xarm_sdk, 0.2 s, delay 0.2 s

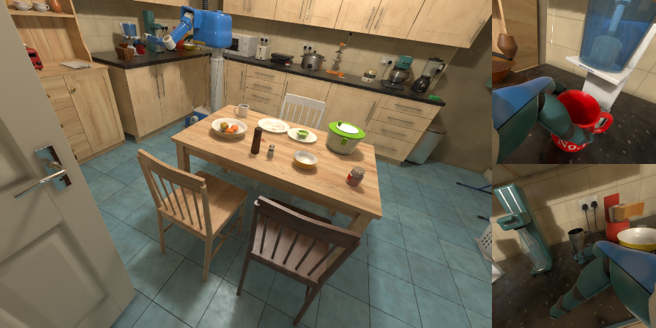R 478 -201 171, 39 73 -56, 88 -47 0, 96, tips 15 -12 123, 21 106 124, 4 106 125. L 655 376 111, 54 -58 -61, -73 -68 1, 75, tips 15 -2 125, 21 -91 126, 4 -94 126. Base. Camera -1482 2242 525, 28 -76 -58, -90 -42 12
right.set_servo_cartesian([478.2, -201.4, 171.1, -179.9, -55.9, 62.0])
right.set_gripper_position(850)
right.move_thumb(15.0, -12.0, 123.1)
right.move_index(21.2, 105.6, 124.2)
right.move_middle(4.0, 106.3, 125.3)
left.set_servo_cartesian([655.5, 375.9, 110.6, 179.1, -52.4, -46.4])
left.set_gripper_position(668)
left.move_thumb(15.4, -2.1, 124.7)
left.move_index(20.7, -90.8, 125.6)
left.move_middle(4.0, -94.5, 125.7)
base.move(0.0, 0.0, 0.0)

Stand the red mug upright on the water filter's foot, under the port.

right.set_servo_cartesian([478.1, -201.6, 171.2, -179.9, -55.9, 62.1])
left.set_servo_cartesian([735.1, 383.1, 101.3, 180.2, -51.9, -47.6])
left.set_gripper_position(540)
left.move_thumb(18.2, -29.1, 123.6)
left.move_index(20.0, -76.4, 125.8)
left.move_middle(4.9, -86.0, 125.9)
